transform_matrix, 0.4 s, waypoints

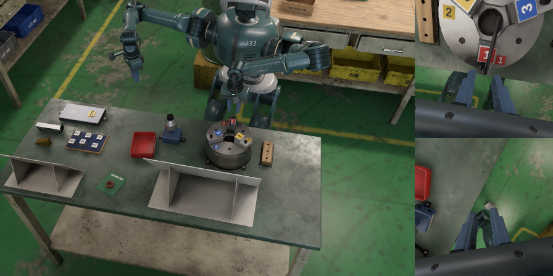R 351 -391 206, 1 0 -100, -56 -83 -1, 22. L 326 84 192, -1 0 -100, 19 -98 0, 26. Base. Camera 1416 486 1326, -59 -29 -75, -44 90 1
right matrix: 0.828 -0.561 0.012 0.351 -0.561 -0.828 -0.001 -0.391 0.011 -0.006 -1.000 0.206; gripper: 0.022
left matrix: 0.981 0.192 -0.013 0.326 0.192 -0.981 0.000 0.084 -0.013 -0.002 -1.000 0.192; gripper: 0.026
base: 0.000 0.000 0.000

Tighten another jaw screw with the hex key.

left matrix: 0.980 0.201 -0.006 0.325 0.201 -0.980 -0.003 0.082 -0.006 0.002 -1.000 0.172
